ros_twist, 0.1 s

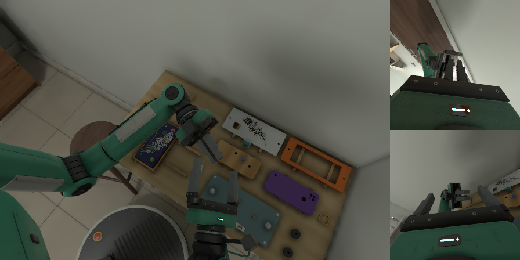R 475 25 268, 65 76 2, 58 -47 -67, 110. L 503 62 225, -3 -100 0, 80 -3 60, 9. Base. Camera 365 -61 804, 21 34 -91, 84 -55 -1

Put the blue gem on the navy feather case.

right_twist: {linear: {x: 0.047, y: 0.013, z: -0.072}, angular: {x: -0.45, y: 0.09, z: -0.14}}
right_gripper: {position: 0.072}
left_twist: {linear: {x: -0.039, y: 0.090, z: -0.013}, angular: {x: 0.07, y: 0.35, z: 0.31}}
left_gripper: {position: 0.043}
cmd_vel: {linear: {x: 0.000, y: 0.000}, angular: {z: 0.00}}
